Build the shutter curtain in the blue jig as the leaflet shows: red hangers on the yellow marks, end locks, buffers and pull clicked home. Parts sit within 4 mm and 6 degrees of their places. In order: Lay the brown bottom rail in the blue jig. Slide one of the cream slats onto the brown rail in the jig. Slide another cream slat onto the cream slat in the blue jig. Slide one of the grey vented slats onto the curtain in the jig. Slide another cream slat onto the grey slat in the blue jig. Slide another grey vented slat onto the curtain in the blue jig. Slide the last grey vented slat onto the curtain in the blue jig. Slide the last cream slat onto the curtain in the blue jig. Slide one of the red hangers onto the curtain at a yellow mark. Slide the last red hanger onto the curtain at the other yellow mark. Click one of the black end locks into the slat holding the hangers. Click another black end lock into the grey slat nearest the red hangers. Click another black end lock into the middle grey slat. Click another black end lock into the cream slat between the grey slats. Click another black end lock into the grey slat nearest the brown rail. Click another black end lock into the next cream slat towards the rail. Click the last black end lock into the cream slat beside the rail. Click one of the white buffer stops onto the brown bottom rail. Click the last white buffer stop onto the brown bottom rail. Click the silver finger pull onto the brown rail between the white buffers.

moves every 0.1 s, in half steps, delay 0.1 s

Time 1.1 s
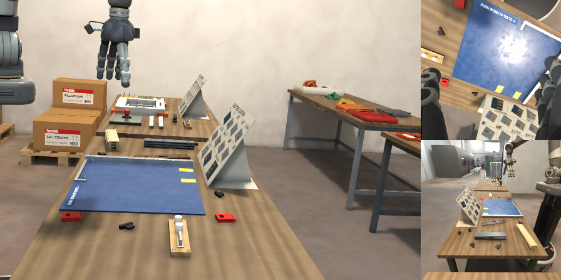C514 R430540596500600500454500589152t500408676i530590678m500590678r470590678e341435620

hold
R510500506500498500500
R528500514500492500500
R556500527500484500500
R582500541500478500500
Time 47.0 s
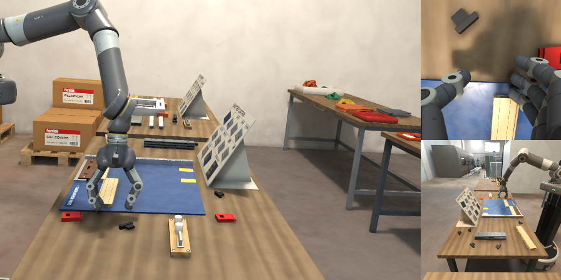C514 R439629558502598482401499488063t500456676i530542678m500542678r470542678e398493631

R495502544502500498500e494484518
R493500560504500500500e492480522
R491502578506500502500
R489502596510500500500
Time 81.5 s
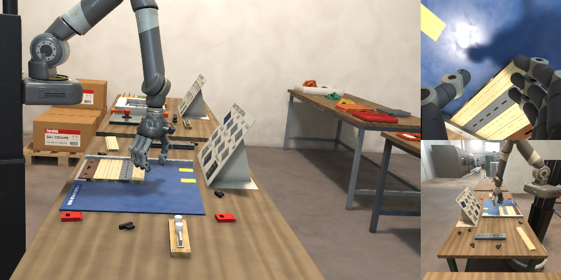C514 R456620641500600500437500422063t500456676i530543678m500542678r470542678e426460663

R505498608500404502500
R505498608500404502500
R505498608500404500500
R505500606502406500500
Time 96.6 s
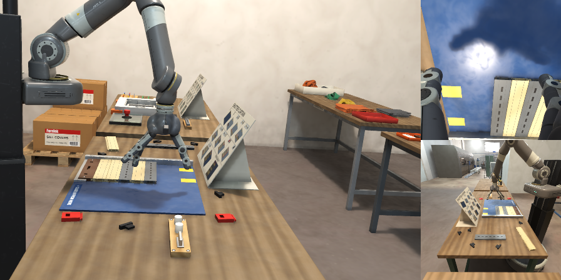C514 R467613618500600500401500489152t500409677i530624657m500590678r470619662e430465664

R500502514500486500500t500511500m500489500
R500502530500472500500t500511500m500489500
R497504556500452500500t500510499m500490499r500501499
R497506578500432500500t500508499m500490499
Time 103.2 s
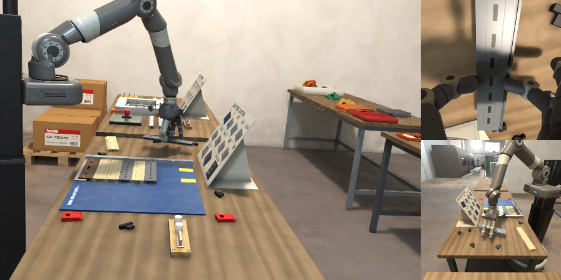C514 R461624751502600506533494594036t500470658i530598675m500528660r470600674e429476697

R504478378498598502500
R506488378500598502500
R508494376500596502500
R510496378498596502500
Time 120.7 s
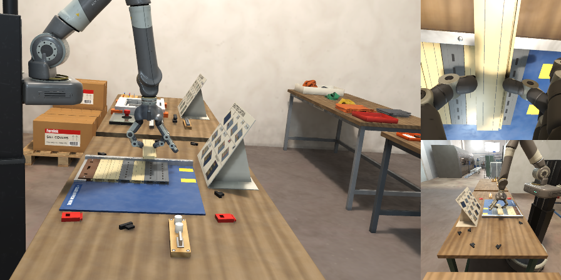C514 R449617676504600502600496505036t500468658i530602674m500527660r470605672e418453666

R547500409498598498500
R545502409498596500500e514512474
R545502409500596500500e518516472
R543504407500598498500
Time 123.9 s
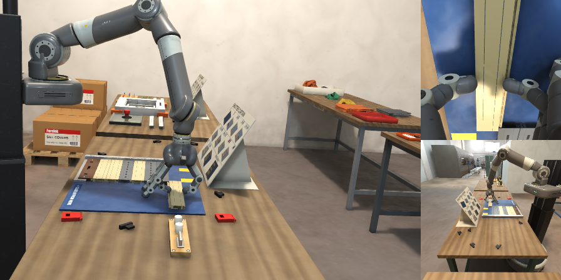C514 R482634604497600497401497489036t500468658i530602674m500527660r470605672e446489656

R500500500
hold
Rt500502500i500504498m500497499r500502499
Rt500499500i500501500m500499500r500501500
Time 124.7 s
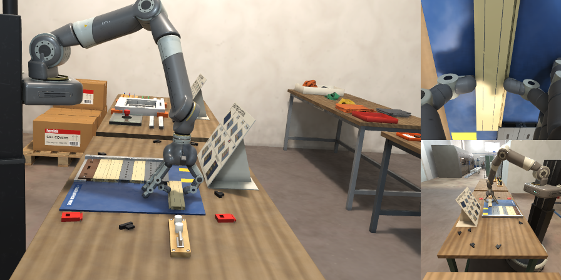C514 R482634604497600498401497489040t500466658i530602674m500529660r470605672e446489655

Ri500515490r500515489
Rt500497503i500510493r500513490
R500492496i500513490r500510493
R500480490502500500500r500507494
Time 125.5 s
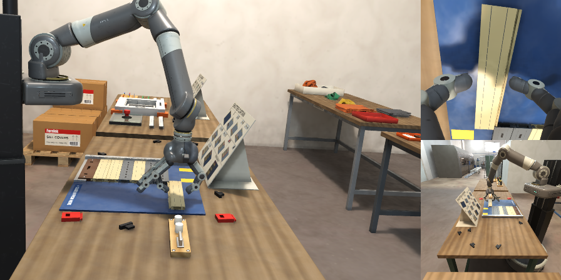C514 R483631597498600499402498480054t500460663i530623658m500537665r470624658e445487651

R521500406502458498500r500501499
R519502416500464496500
R519510440500476496500
R524520462500486498500
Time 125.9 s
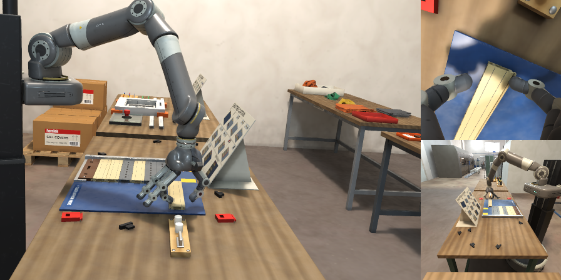C514 R488631578499600500412499453054t500460663i530624657m500537665r470625657e445492636

R520522486
R510516510
R502506532
R495500546
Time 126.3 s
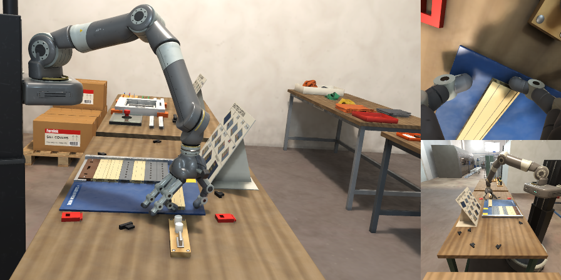C514 R491635577500600500414500449054t500461662i530624657m500537665r470625657e446498632

R493500564500500500500e498472532
R491500588
R489500602
R489500608
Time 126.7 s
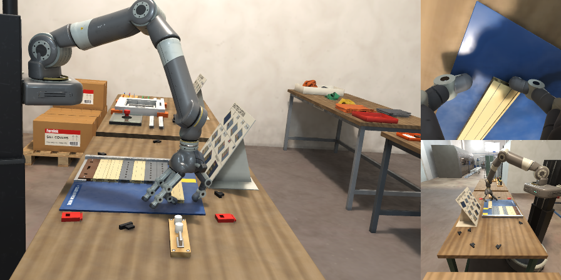C514 R490635593500600500414500449054t500461662i530624657m500537665r470625657e446493639

R489500608
R489500606
R489500602
R489500596
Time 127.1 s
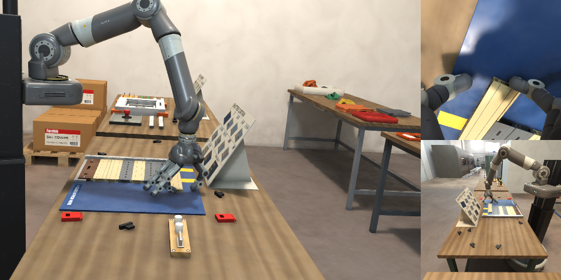C514 R487635617500600500414500449054t500461662i530624657m500537665r470625657e445486654

R491500576
R495500548
R498500528
R498500520
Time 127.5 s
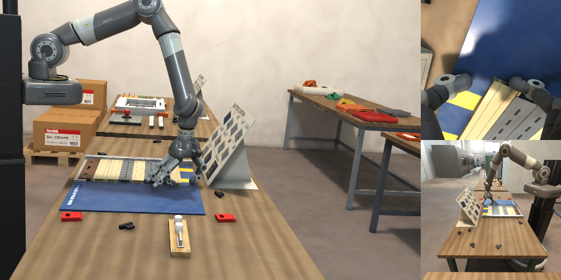C514 R486635632500600500414500450054t500461662i530624657m500537665r470625657e443484665

R498500514
hold
hold
hold
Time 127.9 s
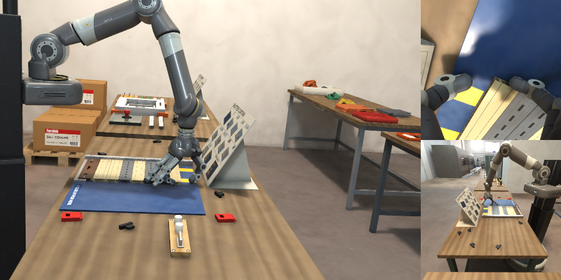C514 R485635634500600500414500449054t500461662i530624657m500538665r470625657e443483667

R500500502
Rm500500499
hold
R500500502
Rm500499500
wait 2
R502490492t500505495m500494495
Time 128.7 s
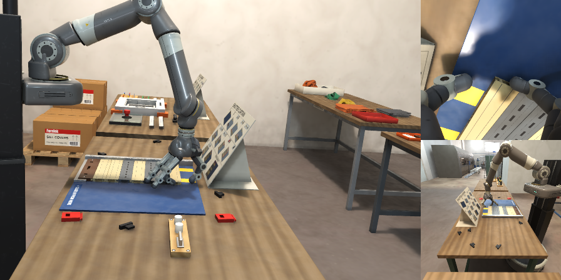C514 R485635634500600500414500449055t500460662i530624657m500538665r470625657e443483667

R502478482
R502462484500494500500m500495497
R504450490500486500500t500501499
R512446492500464500500t500501500
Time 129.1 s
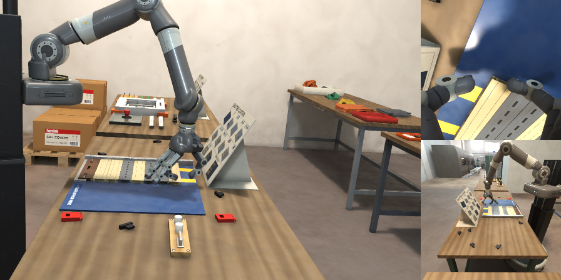C514 R486629631500600500416500446044t500465657i530624657m500532660r470625657e441480666

R518450490500440500500t500497503m500498499
R524456484500422502500t500500502i500497503m500495498r500496503e484474464
R528462482498410502500t500498501i500501500m500499500r500500501e489480458
R530466484498406500500t500502499i500498502m500497500r500498502
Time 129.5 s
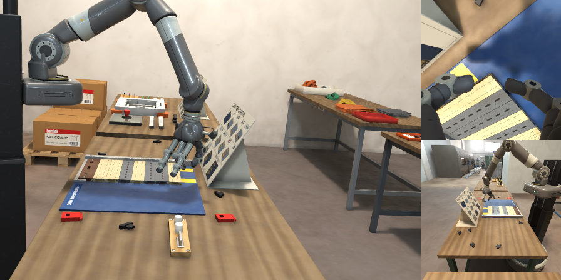C514 R491618629500600499452499412042t500464659i530623658m500529659r470622659e437473662

R530466484500402500500i500501499m500502501r500502498
R530462482500400500500t500500499m500500499r500501500
R530458482500402500500t500501500m500503501r500502498
R530456484500402500500t500501500i500503498
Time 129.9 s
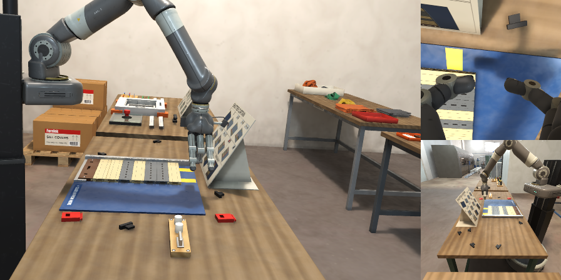C514 R497610625501600499527499404041t500465658i530623659m500530659r470624658e434469652

R530456484498402500500m500502501
R528458482498406500500
R526462484500416500500i500501499
R520470488502436500500
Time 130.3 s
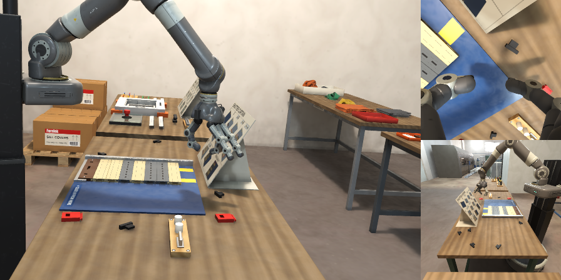C514 R504600621502600498586498448043t500466658i530625657m500532660r470625657e431467643

R512480492500458500500
R506492496500480500500
hold
hold
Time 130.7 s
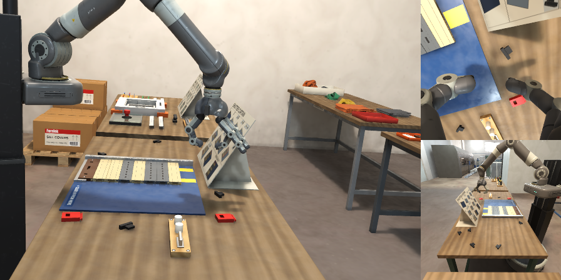C514 R506597620502600499596498474042t500466658i530625657m500532660r470625657e429466639

hold
hold
hold
B502500495
B508500482
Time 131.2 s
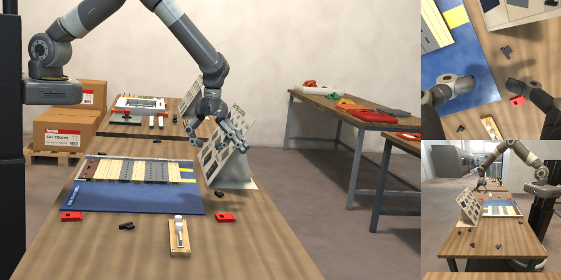C514 R506597620502600500596498473042t500466658i530625657m500532660r470625657e429466638

R500500498 B515500464
B520499450
B523499442
R500500496 B523499443
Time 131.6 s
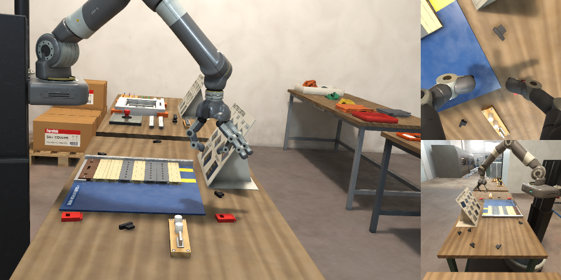C514 R508597603502600499592498461042t500466658i530625657m500532660r470625657e433466632

B521499450
B515499463
R498498502 B507500482
R497496505
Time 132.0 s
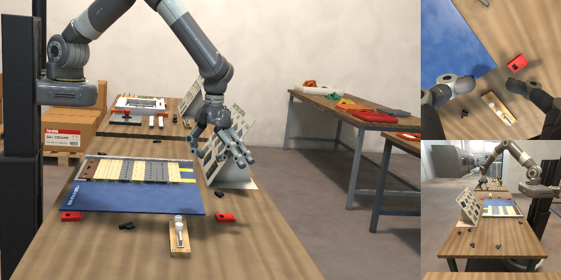C514 R507597584502600499586498449042t500466658i530625657m500532660r470625657e437467622

R499496504
hold
R502502500
hold
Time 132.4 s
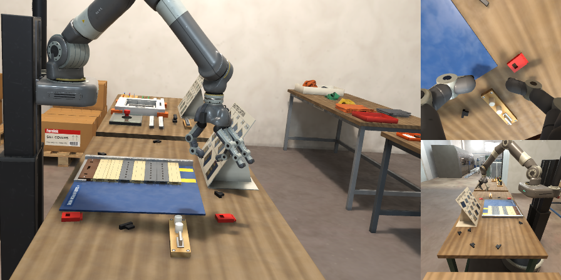C514 R507597584502600499586498449042t500466658i530625657m500532660r470625657e437466622

hold
R503506497500486500500
R508514492500468500500
R513524484500446500500
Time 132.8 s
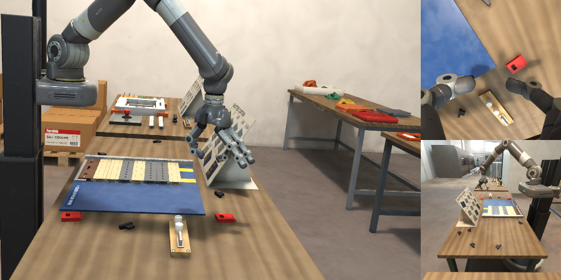C514 R508598584502600499590498457042t500466658i530625657m500532660r470625657e438467622

R515530480500428498500
R519536477500416498500
R521538476500410498500
R520540474501408498500
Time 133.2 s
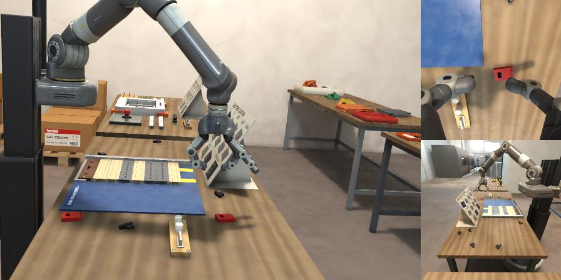C514 R511605579502600500599498514042t500466658i530625657m500532660r470625657e439474613

R520538474501406498500
R520536474501406498500
R520534474500408498500
R521532476500410498500
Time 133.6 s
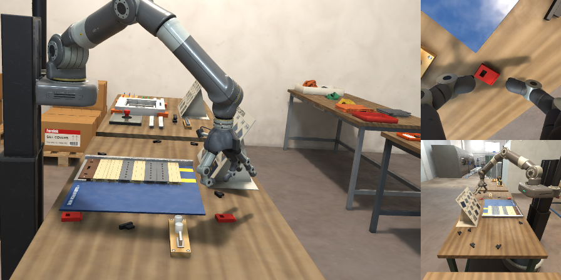C514 R516613574502600504564496577042t500466658i530625657m500532660r470625657e439486603

R521530476501412498500
R519536477501416498500
R517540479500422498500
R515534486500440500500
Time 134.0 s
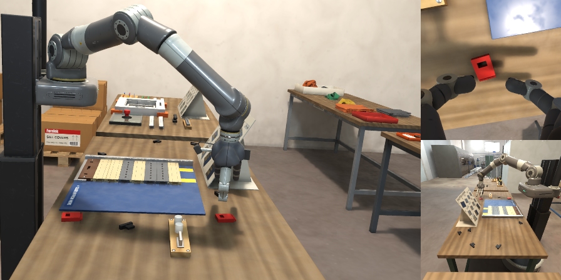C514 R520621568500600505502495600042t500466658i530625657m500532660r470625657e441500597

R510522491500462500500
R505512495498482499500
hold
R498500500500500500500
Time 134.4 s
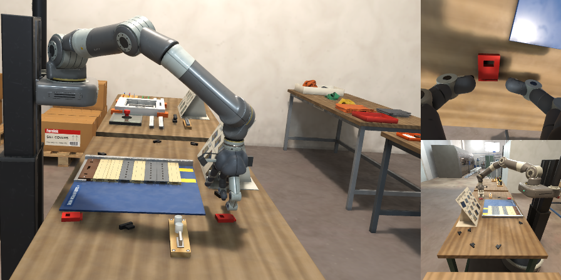C514 R522626566499600505476495597042t500466658i530625657m500532660r470625657e443508596

hold
hold
hold
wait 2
R500498500
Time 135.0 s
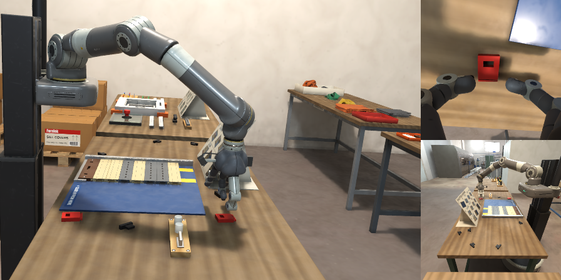C514 R522625566499600505477495597042t500466658i530625657m500532660r470625657e443508596

hold
hold
hold
R500514498
R500528498
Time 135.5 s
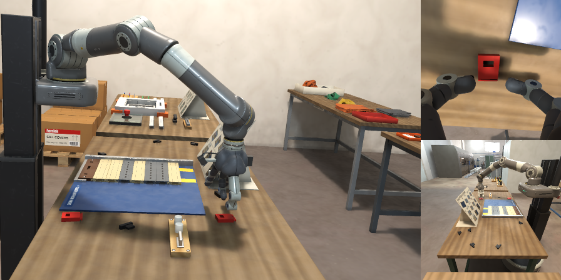C514 R522625566499600505477495597042t500466658i530625657m500532660r470625657e443508596

R500540500
R500542500
R500536500
R500522500
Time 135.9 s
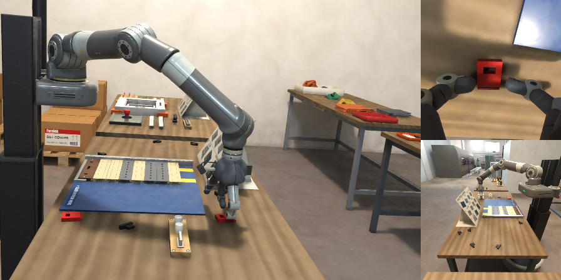C514 R522633566498600505477494597042t500466658i530625657m500532660r470625657e444514596

R500510500
R500502500
hold
hold
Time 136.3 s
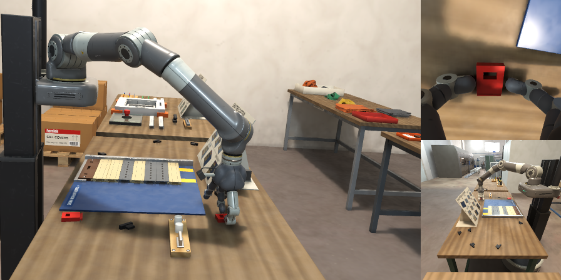C514 R522636566498600505477495597042t500466658i530625657m500532660r470625657e445517596

Rt500505500m500495500
Rt500512500m500488500
Rt500503499i500498502m500497499r500498502
Rt500499500i500500501m500499500r500500501
Rt500499498i500498502m500496498r500498502
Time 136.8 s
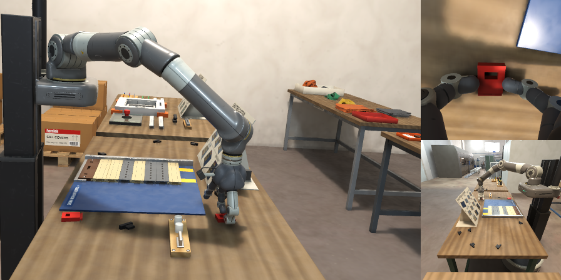C514 R522636566499600505477495597032t500471659i530625657m500527661r470625657e445516596

Rt500501499i500495504r500494505
Ri500493506m500496499r500493506
Rt500503499i500495504m500496499r500496503
Ri500498502r500499501
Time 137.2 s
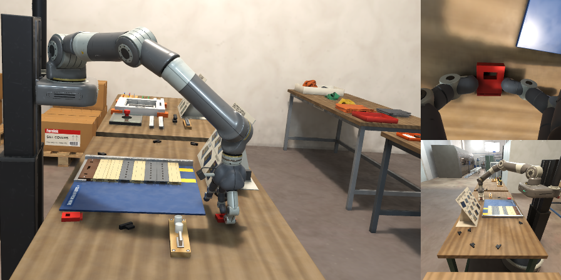C514 R522636566499600505477495597032t500470658i530617663m500525660r470616664e445517596

Rr500499500
Ri500500499
hold
Ri500497502r500495503
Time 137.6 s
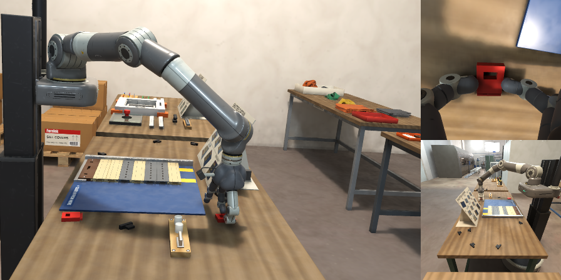C514 R522636566499600505477495597032t500470658i530614666m500525660r470613666e445517596

Ri500493505r500493505
R500498500
R500488500
R500474500500502500500
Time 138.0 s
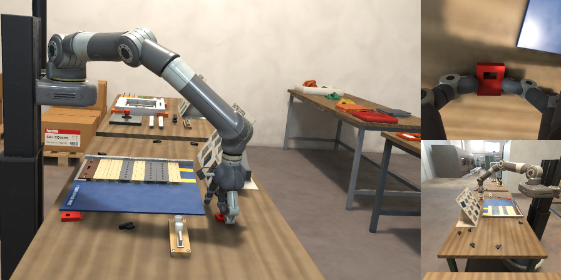C514 R522636566499600505477495597032t500470658i530608669m500525660r470608670e445516596

R496462507500514500500
R488456519500528500500
R483450531500548500500e480430501
R478448543500568500500e481418513
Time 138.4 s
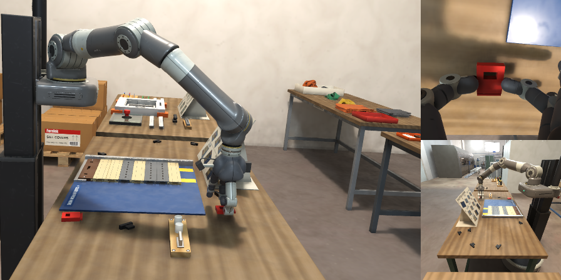C514 R521629568499600505488495599032t500470658i530607671m500525660r470606671e443508596

R472458552500580502500e502410547
R471472557502586501500e515416568
R472484554500590500500e512432563
R470494553500590502500e508446556
